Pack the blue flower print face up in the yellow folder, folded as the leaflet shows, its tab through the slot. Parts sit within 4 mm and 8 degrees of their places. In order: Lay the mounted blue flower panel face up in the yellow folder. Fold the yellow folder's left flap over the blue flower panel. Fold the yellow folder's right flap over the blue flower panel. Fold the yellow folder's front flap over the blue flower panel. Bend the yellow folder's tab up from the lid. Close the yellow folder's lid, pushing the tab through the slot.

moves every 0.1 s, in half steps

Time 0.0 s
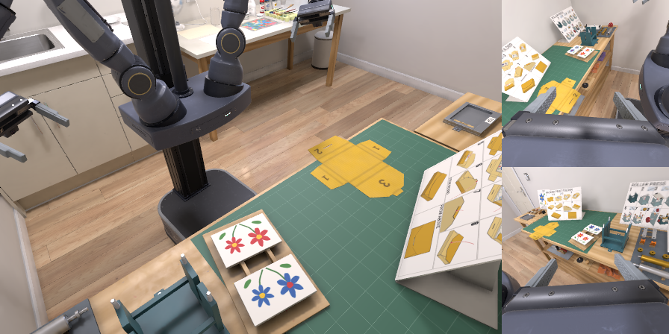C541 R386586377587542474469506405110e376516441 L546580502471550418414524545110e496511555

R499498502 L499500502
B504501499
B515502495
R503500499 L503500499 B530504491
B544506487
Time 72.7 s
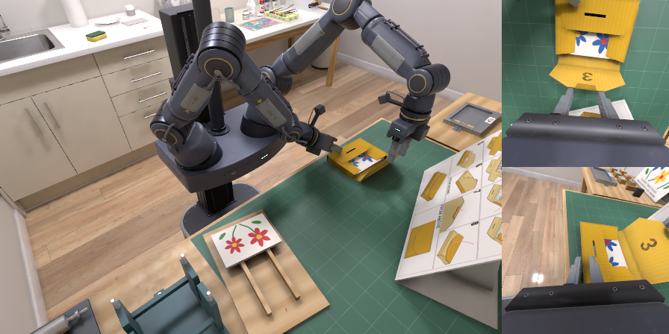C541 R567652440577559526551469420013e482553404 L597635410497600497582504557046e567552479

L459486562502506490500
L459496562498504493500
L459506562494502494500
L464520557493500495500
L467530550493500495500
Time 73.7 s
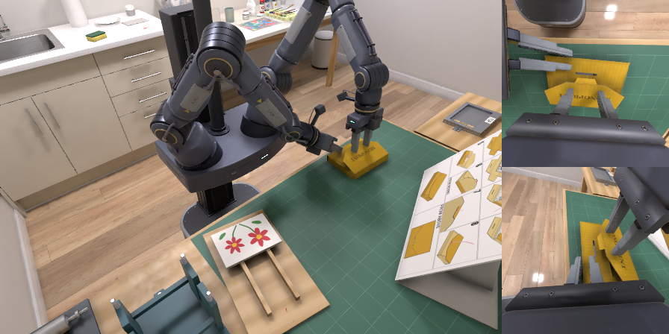C541 R567651440576560526551469420013e481553404 L582647433505599491583500555045e556542498

R496502499 L497512503
hold
R496502499 L497500501
hold
hold
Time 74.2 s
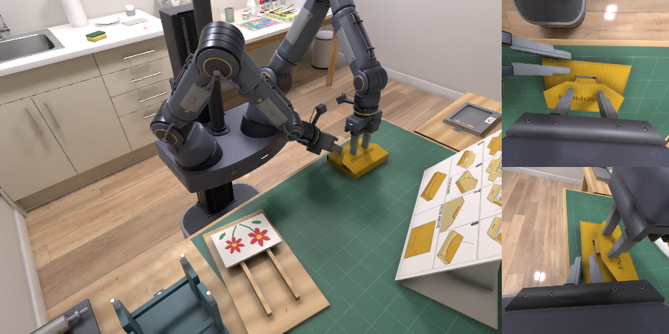C541 R567651440575561526552470420013e481553404 L582648434505599491583500555046e557542497

hold
hold
hold
L496500499
hold
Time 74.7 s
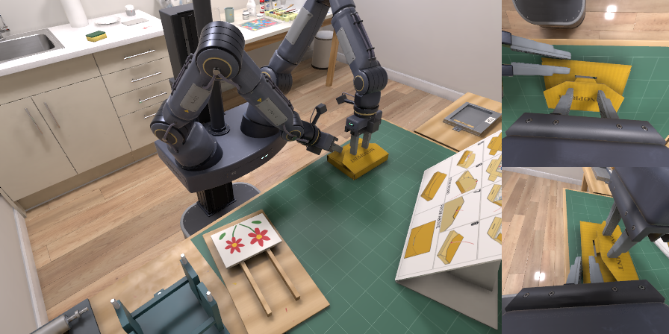C541 R567651440575561526552471420013e481553404 L582648434505599491583500555046e557542497

hold
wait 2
L497502501
L497504501
L497504501
L498504499
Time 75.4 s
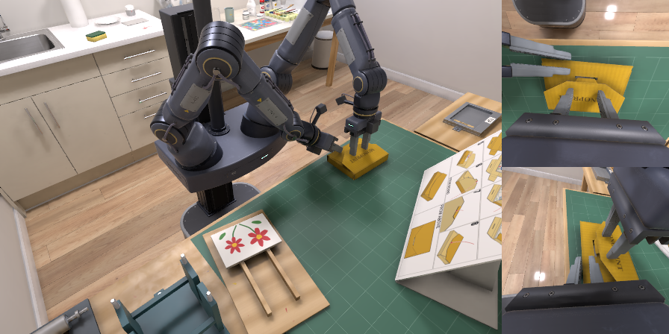C541 R567651440575561526552471420013e481553404 L582649434505599491583500555046e557542497

L498506499
hold
hold
hold
R498504495
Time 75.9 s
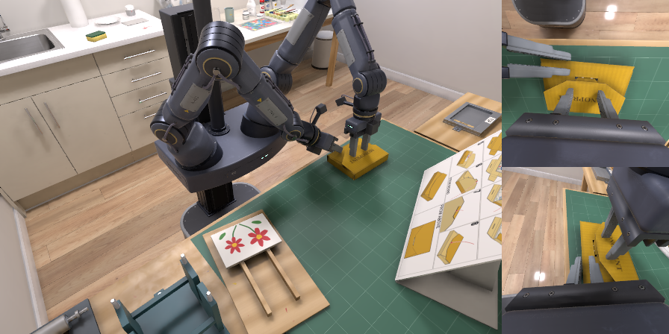C541 R567651440575561526552470420013e481553404 L582650434505599491583500555046e557543496

R500504494 L498500499
R500504494 L498502499
R499504496 L497504501
L497504501
L499504502
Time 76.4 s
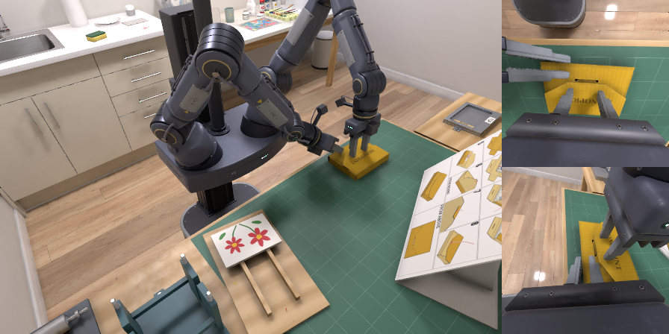C541 R568651439575561526552471420013e481554403 L582651434505599491583500555046e558543496

R496502499 L499504502
R496500499 L497504501
hold
R498498499
hold
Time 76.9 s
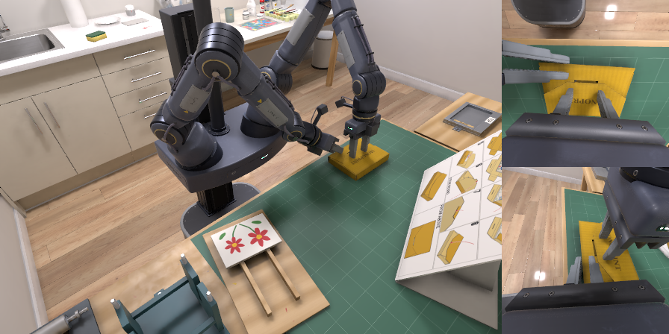C541 R568651439575561526552471420013e480553403 L582652434506599491583500555046e558543495

hold
R497500501 L500486494502500501500
L504474482504500501500e507504498
L513476458507498505500
L521488435510498508500
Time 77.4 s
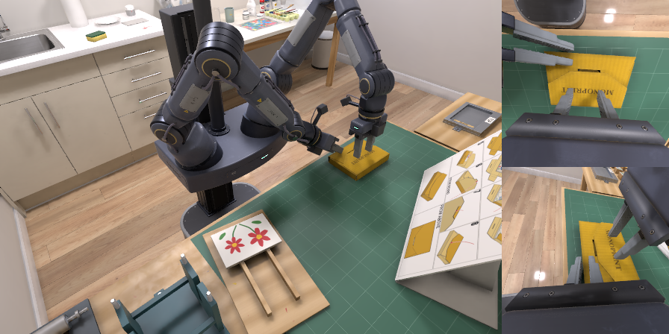C541 R568651439575561526552471420013e480553403 L584648428503600495583500556046e560544493

R497500501 L524500422512498509500
L521508425512496507500
L515526446509496505500
L506542470
L501542492500500500500
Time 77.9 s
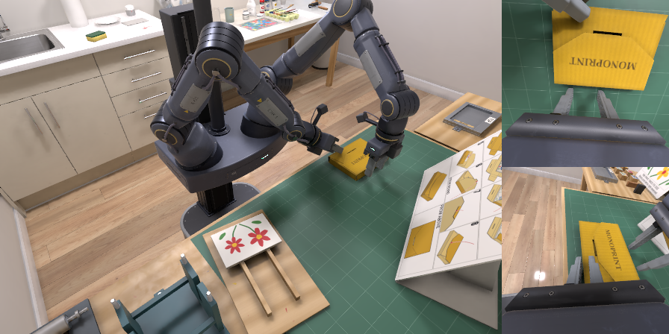C541 R568651439575561526552471420013e480553403 L589654413498600503582500558046e568554476

L495532502
R499500497 L492518510500500500500
R502500494 L489504513
R505500493 L490498511
R505500491 L490500511
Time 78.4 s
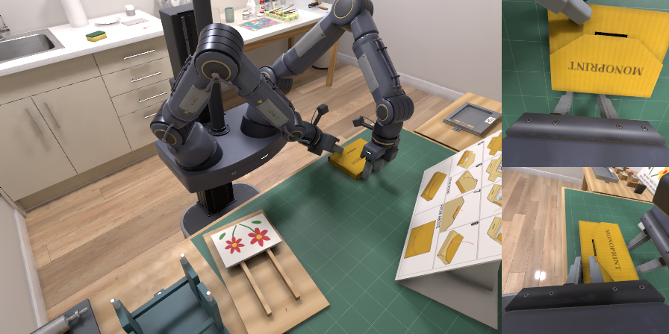C541 R568651439574562526552471420014e480554402 L588657415499600502582500558046e569555476

L491502512
L492502510
R499500496 L499500504
R496500501 L504500495
R495500502
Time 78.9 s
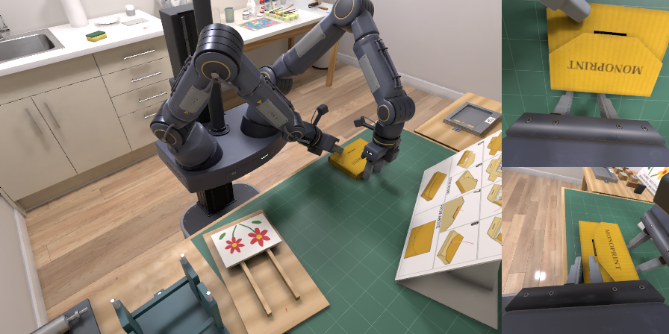C541 R568651439575561526552471420013e480554402 L588658414498600502582500558046e569555475

R497500503 L499498496
hold
hold
R500500500 L496498505
R501500496 L492500510
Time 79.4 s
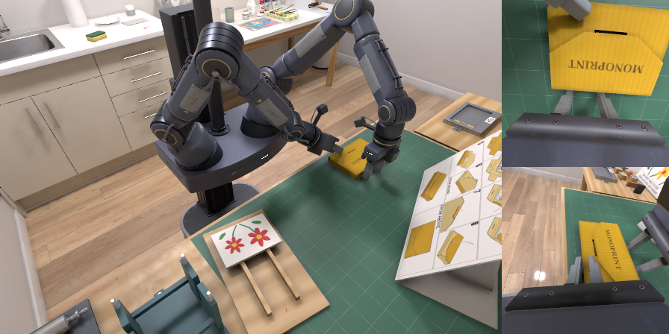C541 R568651439575561526552471420013e480553403 L588657414498600503582500558046e569555475

R502500494 L491500512
R503500492 L492500510
R506500489 L491500512
L489502513
R506498489
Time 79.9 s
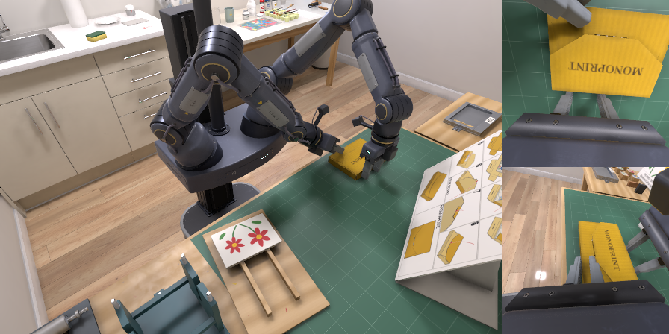C541 R568651438574562527553472420014e480554401 L587657415499600501582500558046e568554476

hold
R504500489
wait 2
R506500489
R507500488 L492502510
hold
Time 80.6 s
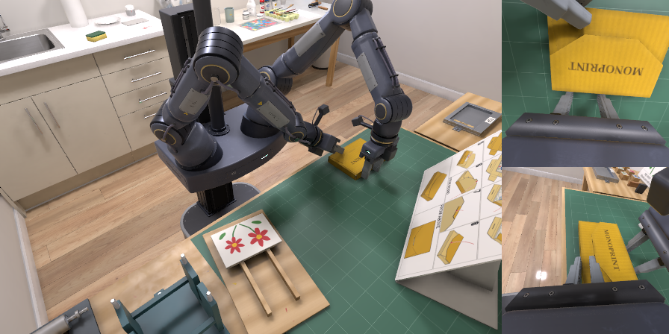C541 R568651438574562527553472420015e480555400 L587657415499600501581500558046e568554476

hold
R507500488
hold
R503500491 L495502507
R499500496 L499502502
R497500501 L501502498
R496500505 L501500496
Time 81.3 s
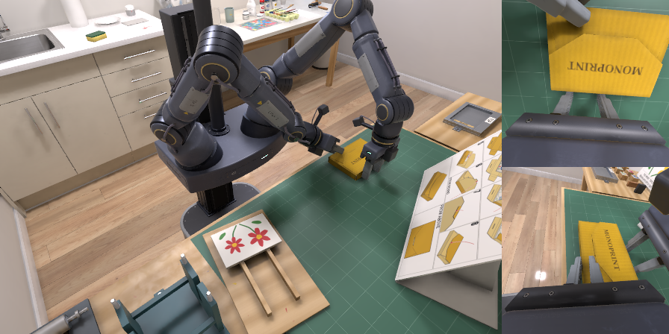C541 R568651438574561526552471420013e480554401 L588658415498600502582500558046e569555476

R494500504 L501498496
hold
hold
L498498499
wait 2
R492484499 L497480501
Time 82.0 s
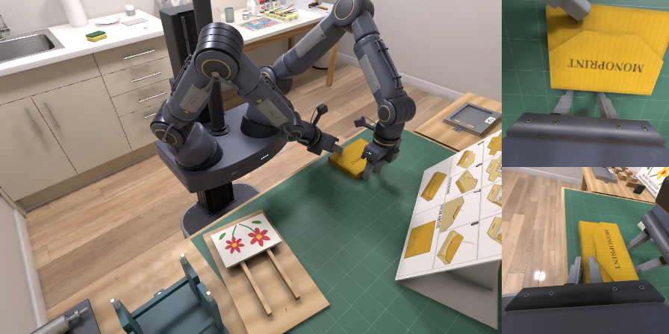C541 R568651439575561526552471420013e480553403 L588657414498600503582500558046e569555475

R482464498 L497458503
R465444498 L494434517
R447436500500500500540 L492424533500500500540
R435436504500500500540 L490422545500500500540
R431442503500500500540 L488426551500500500540
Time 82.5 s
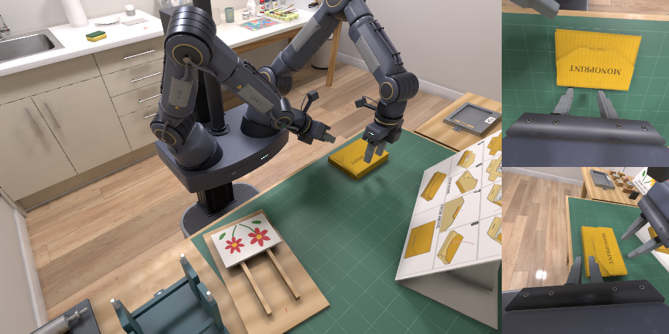C541 R558638438575562526552471420012e464545403 L587642420498600502582500558048e563548484

R439450503500500500540 L489438547500500500540
R454462504500500500540 L491452537502500501538
R467474503500500500540 L495466526
R478484503500500500540 L496480516
R489492502500498500532 L497490509
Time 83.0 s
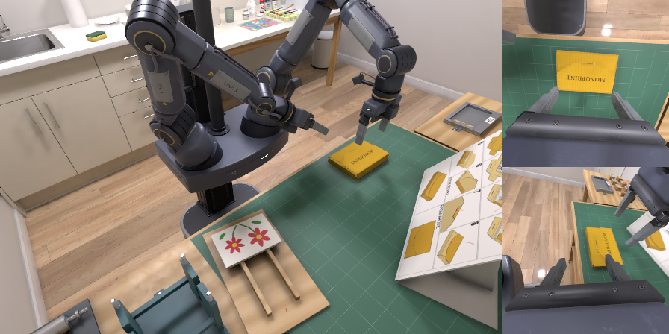C541 R546629439575561525551471419082e449540404 L585630429498600503582500558100e558543494

hold
R500500500500500500500
hold
hold
R497498501
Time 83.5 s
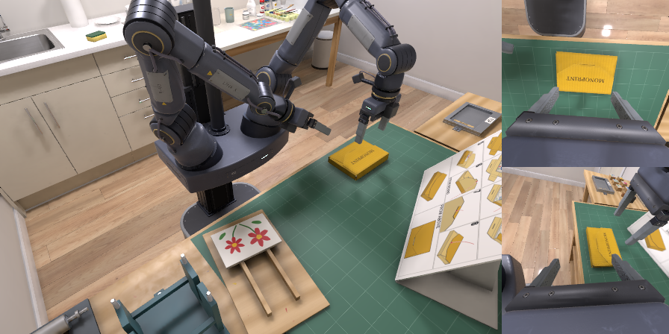C541 R546629439575562526552471420100e448540404 L585630429498600503582500558100e557543494

hold
hold
hold
hold
hold
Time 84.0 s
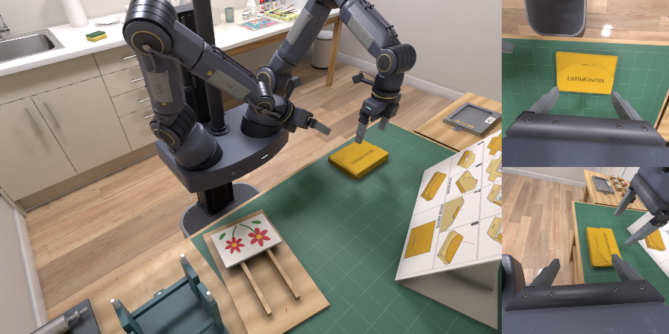C541 R546629439575562526552471420100e448540404 L585630429498600503582500558100e557543494

hold
hold
hold
hold
hold
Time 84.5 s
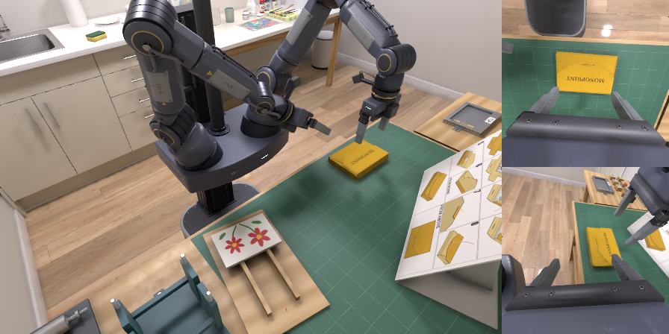C541 R546629439575562526552471420100e448540404 L585630429498600503582500558100e557543494

done
